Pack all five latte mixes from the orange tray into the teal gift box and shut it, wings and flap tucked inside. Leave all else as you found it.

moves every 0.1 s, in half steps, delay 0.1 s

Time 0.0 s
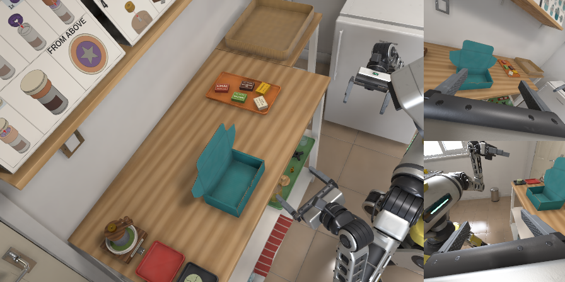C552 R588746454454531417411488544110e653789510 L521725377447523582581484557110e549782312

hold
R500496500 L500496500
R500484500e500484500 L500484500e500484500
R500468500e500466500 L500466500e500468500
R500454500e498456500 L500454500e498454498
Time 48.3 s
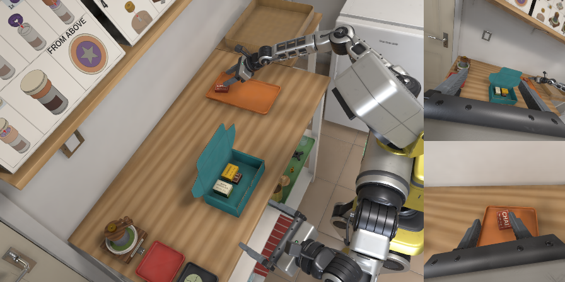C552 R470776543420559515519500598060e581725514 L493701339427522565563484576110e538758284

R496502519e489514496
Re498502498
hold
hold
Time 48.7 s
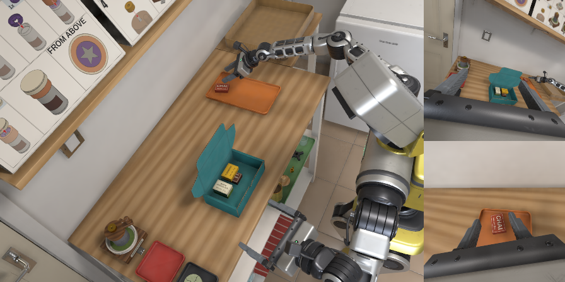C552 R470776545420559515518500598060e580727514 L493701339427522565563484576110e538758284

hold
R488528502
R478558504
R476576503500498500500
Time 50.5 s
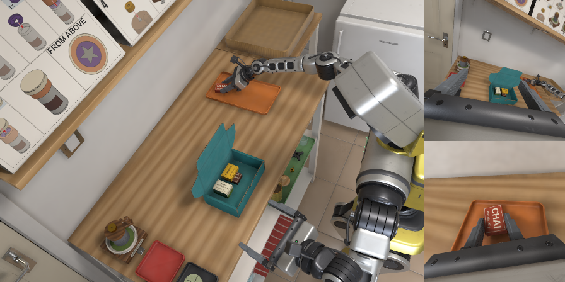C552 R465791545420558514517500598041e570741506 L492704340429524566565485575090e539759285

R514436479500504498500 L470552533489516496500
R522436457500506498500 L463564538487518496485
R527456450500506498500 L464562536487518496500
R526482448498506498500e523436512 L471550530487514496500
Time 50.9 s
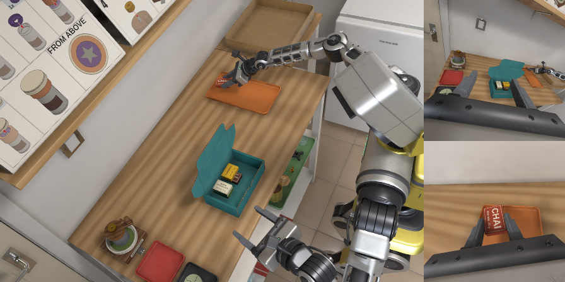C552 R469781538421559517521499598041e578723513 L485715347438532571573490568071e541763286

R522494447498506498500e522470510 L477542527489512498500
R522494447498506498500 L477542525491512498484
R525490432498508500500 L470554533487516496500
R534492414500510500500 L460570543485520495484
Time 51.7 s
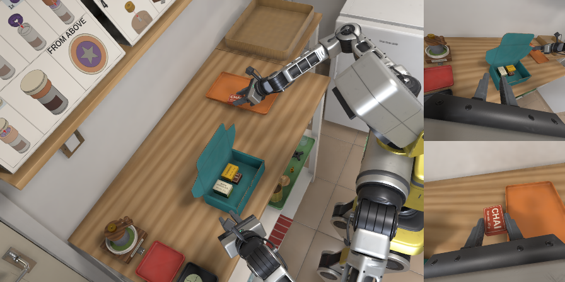C552 R484776501425561528535500594041e587723517 L468745366464553577590498544010e536755284

R533490400498512498500e469498488 L453578542481522498500e449472512
R529492400500512498500e456500482 L453576542483520497492e442504536
R524494397500512498500e440500473 L461564538487518496500e464510526
R517494394500512498500e425500462 L471548528489514496500e459516539
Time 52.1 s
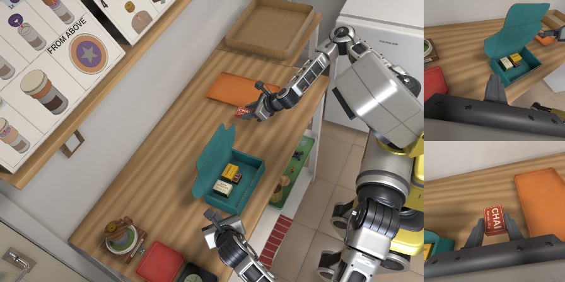C552 R489774482428561534543501590041e578723513 L460759374475561575595500532000e525752289

R509494392499510496500e417504451 L483528516491508498500
R499496392499508496500e412506440
R491496394e414504430 L498498500
R481498394500502498500e419506421
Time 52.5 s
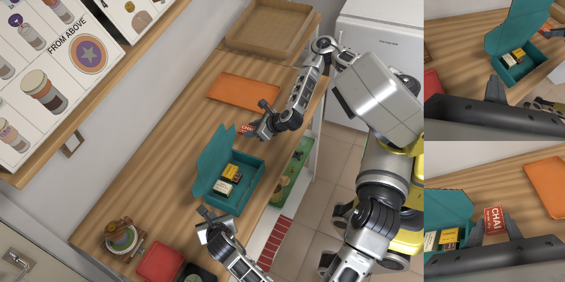C552 R489773459431562538548500588041e560724500 L458763376478565573596500528000e521754293

R471498396e426506415
R463500397
R456500401498500498500
R452500404
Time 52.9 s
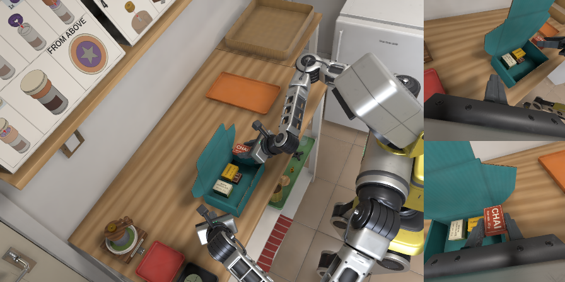C552 R481773436433564538549500587041e545726481 L458763376478564573596500528000e521755293

R450500402500500500500
R450502402500500500500
R457500417
R467500439498500500500
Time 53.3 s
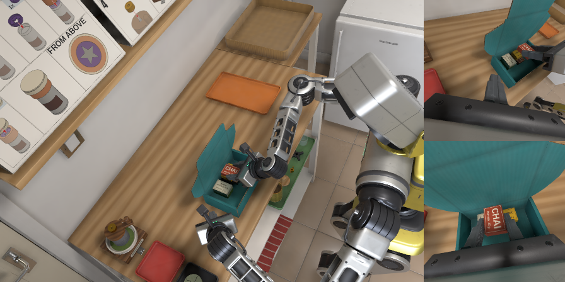C552 R471773416434564539550499587041e537728460 L458763376478564573596500529000e521755293

R481500467 L500500502
R492500489
R498500498
hold
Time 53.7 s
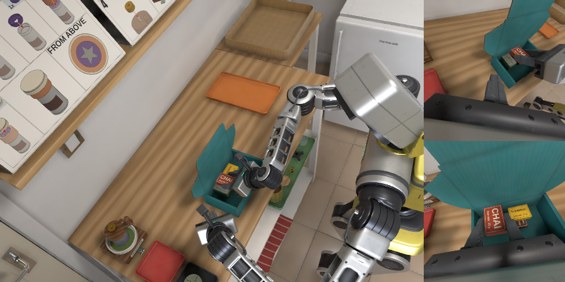C552 R468773411434564538550500587041e537728455 L458763376478564573596500528000e521755293

hold
R486512509
R469530518
R469546518
R484554509500500500500
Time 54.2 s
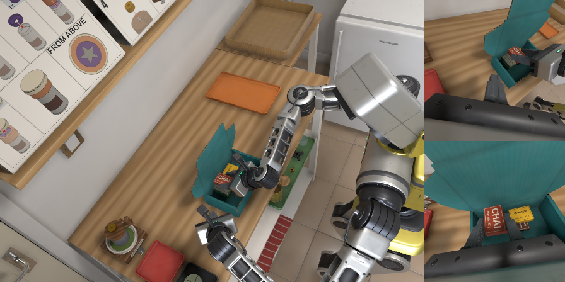C552 R464778414434564538550500587041e537731454 L458763376478564573596500528000e521755293

R495544503
R498524500500500500510
R500510500500500500508
hold
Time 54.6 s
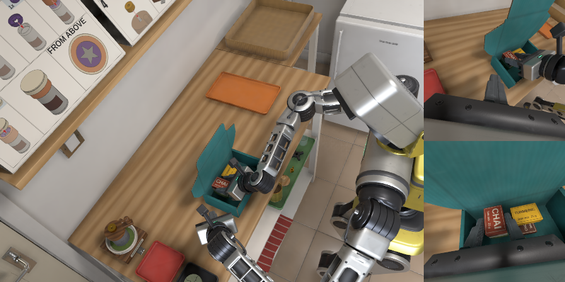C552 R463786415434564538550500587049e537735453 L458763376478564573596500528000e521755293

hold
hold
hold
R500480500
R502456498
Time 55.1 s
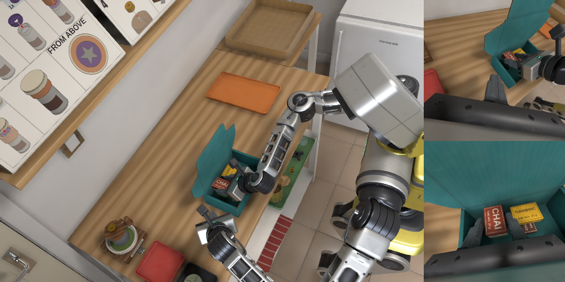C552 R463784415434564538550500587049e537734453 L458763376478564573596500528000e521755293

R519436494
R540428494
R546432517500490498500e507452556 Le500498500
R546442544500480498500
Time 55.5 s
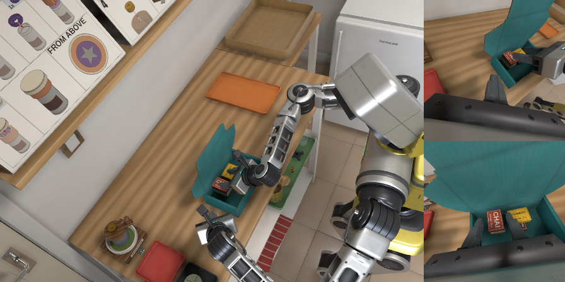C552 R471768416432565535545500589049e537725460 L458763376478564573596500528000e521755293

R544452565500476498500
R543458571500474498500
R544458575500474500500
R544458575500474500500
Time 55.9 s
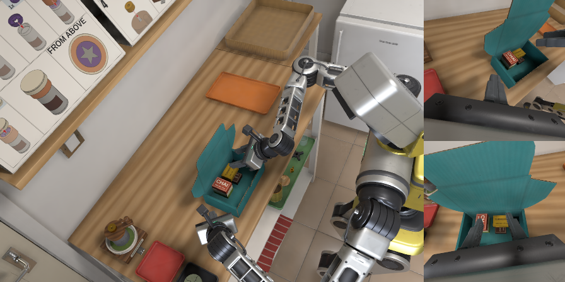C552 R479759429427565522530500596049e547719484 L458763376478564573596500528000e521754293

R544460575502474498500
R539460574502474498500
R536464576500472498500
R528464580500472500500e606490581
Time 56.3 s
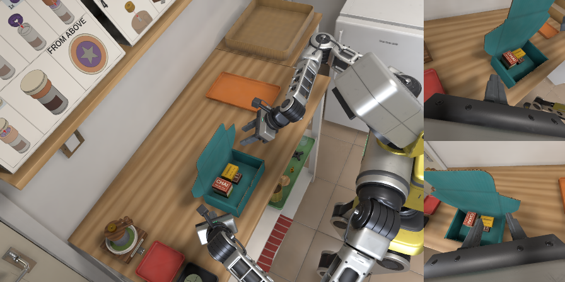C552 R488751446425566507509500600049e565716504 L458763376478564573596500528000e521754293

R515470585500472500500e602492563
R501476584498474500500
R491484569498478502500
R490490551500484502500
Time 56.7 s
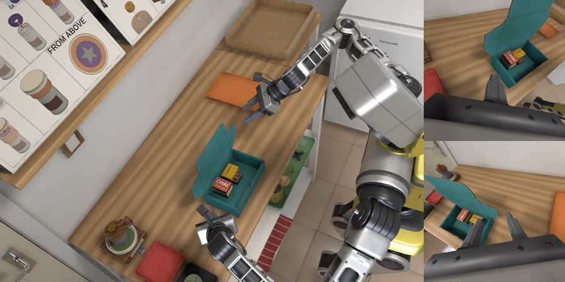C552 R490745463424565492490501600049e585716515 L458763376478564573596500528000e521754293

R493496526
R498500509500498500500
hold
R500500500
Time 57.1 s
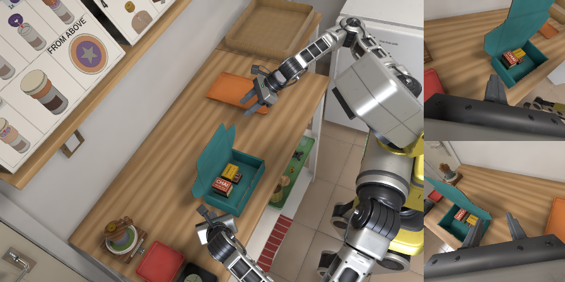C552 R489745466424565489486500599049e587716516 L458763376478564573596500528000e521754293

R498502502500500502500 L500502502
R486514511501498506500 L503510516
R470530524498494509500 L505522536500502500500
R453546538497492515500 L508536558
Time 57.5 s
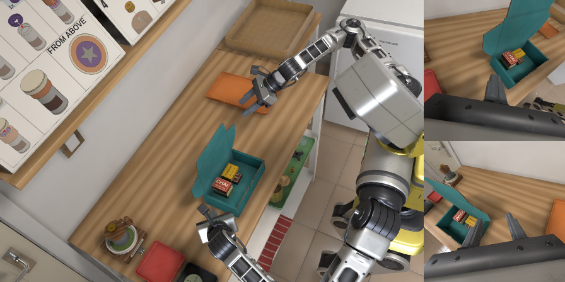C552 R484749470421560487484500599049e588719517 L458766381479564573596500528000e520756295

R441556540496490521500 L510548571
R449554508497492515500 L509552576
R463540471e465520487 L510552571
R491520455500500502500 L507542545
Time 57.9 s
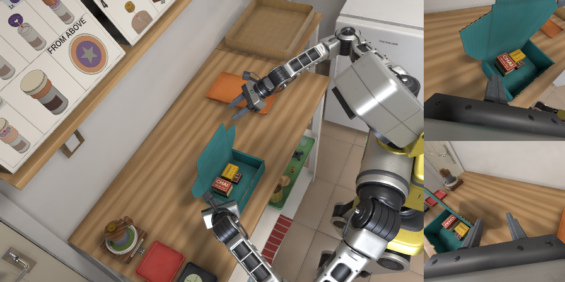C552 R475759471417553482479501598049e584726515 L460776396479565573596500528000e517764304

R516506460 L503534516
R527500464 L500524502
R525500462 L500516500
R516500458498492502500 L500512500
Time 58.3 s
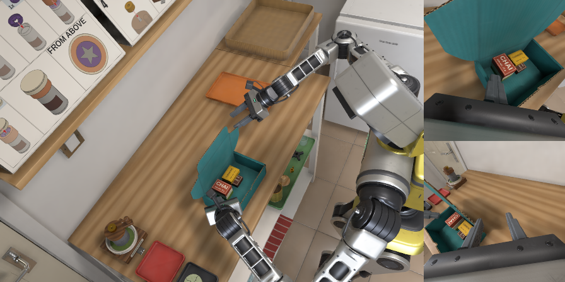C552 R480759462417553483479500598048e583728515 L461781398478564574596501528000e518766305

R507504452497484507500
R495504456496476511500 L502512502500502498500
R489504464495468513500e498494500
R489504474493464514500
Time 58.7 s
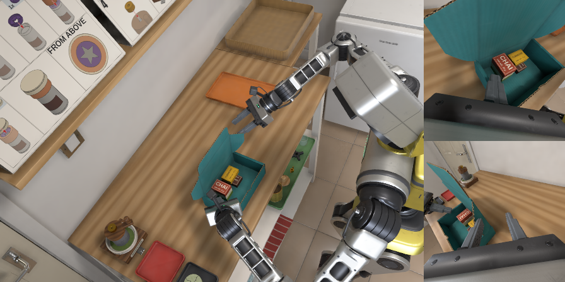C552 R480760454418545464460500592049e583729515 L461781398478563574596501528000e518766305

R487502478493466514500
R488500482494474511500
R488500490495484507500e484470493 Le502502502
R489500496497488507500e498524498
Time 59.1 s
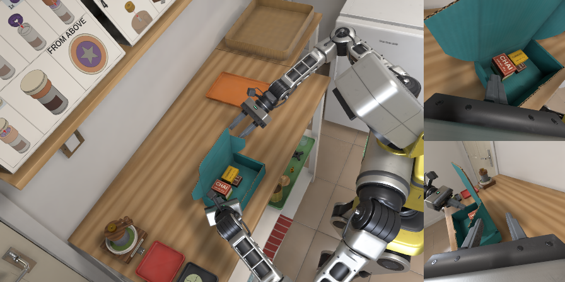C552 R478760451422537449445501584049e581722514 L461781398478563574596501528000e518767305

R489502496497486507500e504564499
R491504494497484505500e501572494
R487502486493478507500
R484502483490472510500
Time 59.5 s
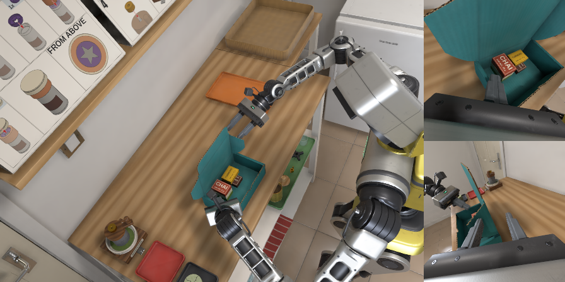C552 R476760449429531437434501575049e581738513 L461781398478563574596501528000e519766305

R485504485488468513500
R482502483488466513500
R478502480486466511500
R473504479486468511500
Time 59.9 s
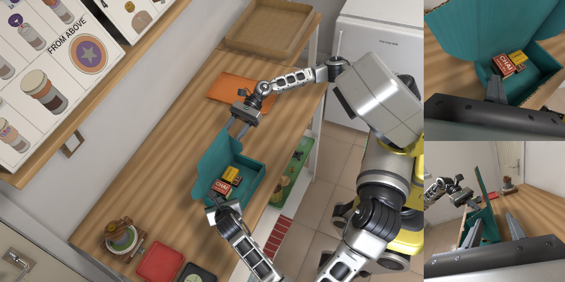C552 R473760447443520420419501558049e575753504 L461781398478563574596501528000e519766305

R472504481491480508500
R470504484496492503460
R483504485500498500460
R499502484500500500460
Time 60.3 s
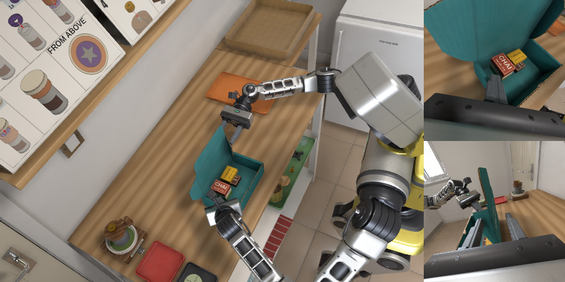C552 R468760444450514414414500550019e567755497 L461781398478563574596501528000e519766305

R504500489500500500481
hold
R498502492
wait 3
L503496504
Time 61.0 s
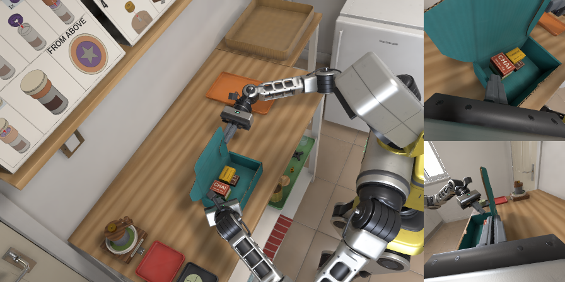C552 R469760443450514414414500550004e568755498 L460781397478564574596501528000e519766305

L500478502
L477460486
L449450468
L428452455500498500500
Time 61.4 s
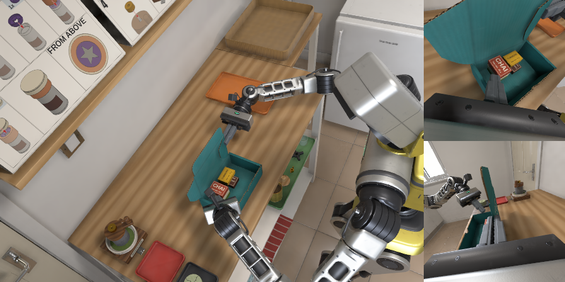C552 R468760442450514414413500550003e567755498 L455774394479564574596500527000e515763306

L420458455
L420462479500498500500
L429466510
L456478535
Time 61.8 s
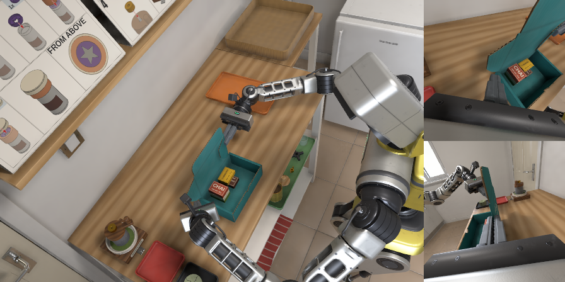C552 R468760442450514414413500550003e567755498 L440766389478564574596500528000e506757313

L489488545
L522494528
L545498509e517516482
L550500496
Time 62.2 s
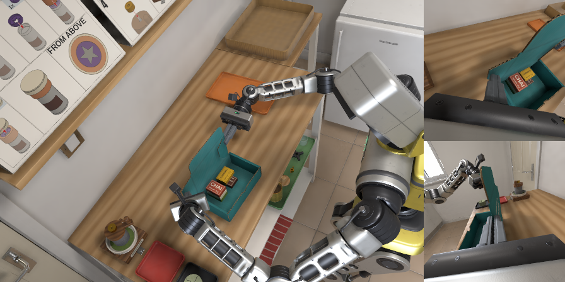C552 R468760442450514415414500551003e568755498 L440763396478564573596500529000e506757315

L551500500
L547500513
L543502520
L531502524
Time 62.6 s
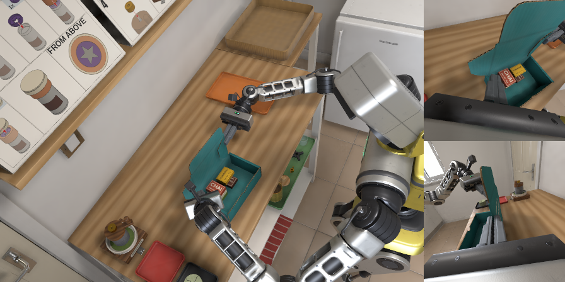C552 R468760442450514414414500550003e567755498 L450763397477564573596501529000e509759311

L518500521
L509500513
hold
hold
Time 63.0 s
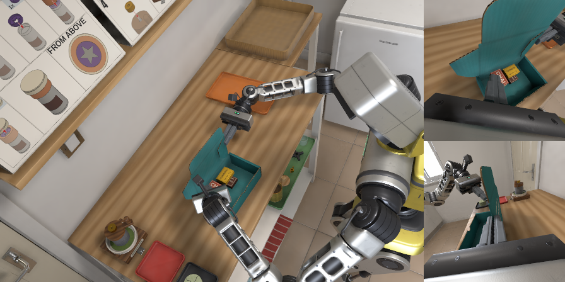C552 R468760442450514414414500550003e567755498 L454763401478564573596500529000e509760312

hold
R505500497505500505500 L493502495500504500500
R511502492509500514500 L487506488500510500500
R518504488515500522500 L486510482502512500500
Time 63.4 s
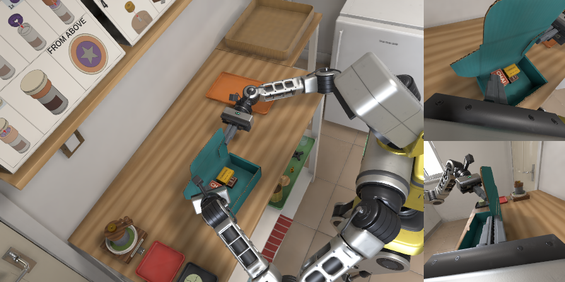C552 R470761441449514415414492550003e569756498 L452764399481564575597500524000e509760312

R522506485520500527500 L490514480500512500500
R524508485522498530500 L502518481500508500500
R524510485522498530500 L513518485
R522512485522500530500 L518520486
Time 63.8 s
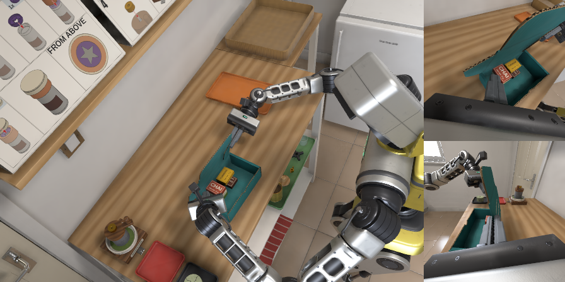C552 R474762438446516417418468548003e574758500 L453768395485564576598500520000e511760310

R522514485522500530500 L516520489
R522518485522498530500 L514520487
R520518488522498530500 L509514484
R518520488522498530500 L492486471
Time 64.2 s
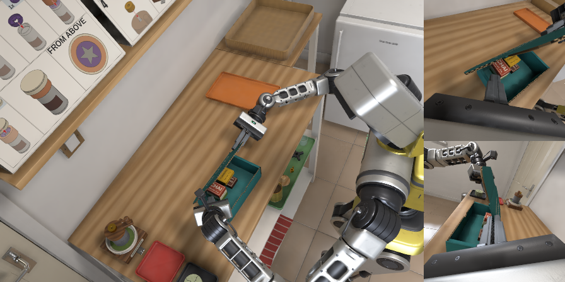C552 R479765434442516420430440539003e579762501 L456771392485564575598500520000e514761305

R516520489520498527500 L483456467500498498500
R513518491517500521500 L496428493500494498500
R509514494511500516500 L518416527500490500500
R507514496510498510500 L542422555500492502500
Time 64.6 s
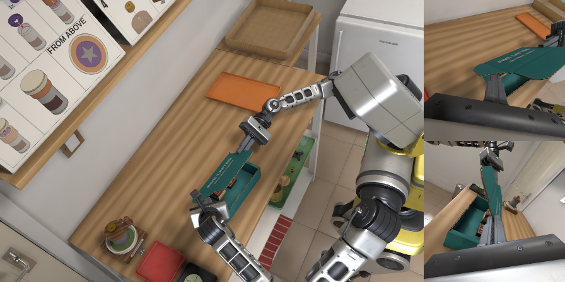C552 R482767433439514422440427534004e583765501 L455758390482564574597500524000e511756305

R505514493509498506500 L563444569500496500500e476498533
R502512491509498504500 L575470577
R499510486 L591490588
R493502473504496501500 L604506601
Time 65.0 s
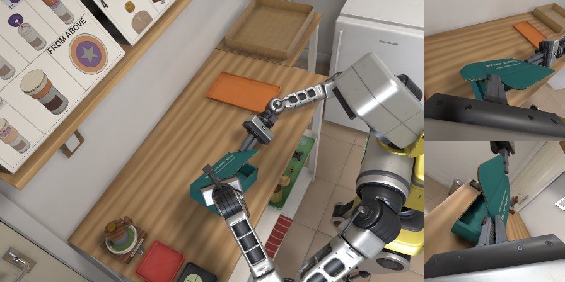C552 R484771438437516424444423530010e587766502 L469746402473564572595504531000e507754310

R489492457500496502500 L610522610
R498502500500500500500 L493502497500500500510
R494490491 L473512479499502496505
hold
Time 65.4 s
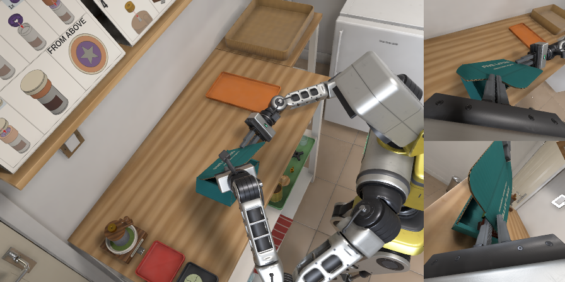C552 R484770439436515424447421530006e588767502 L470745403471564571594506533005e506753310

L505506513502504498500
hold
L497500496
R495510497504502491500 L491498484
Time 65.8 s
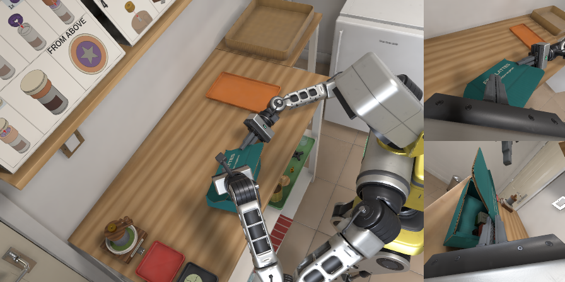C552 R484770439436516424447420528005e588767502 L471745404473564572595505532000e506754311

R491510494508502488500 L483494467
R484508493511502482500 L472494442e520494465
R480504494512504477500 L463498426
R478500502504506471500 L459510420499502496500
